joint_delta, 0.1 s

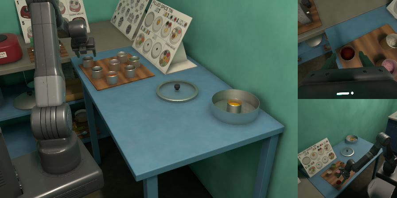R joints -65 38 82 -3 24 4, 398 554 81, 27 52 -81, 89 -46 0, 73. Torso joints 337. Base. Camera -105 -955 743, 42 74 -52, 86 -51 -4

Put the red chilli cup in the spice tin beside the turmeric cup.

R500514494502490498500 B500500500
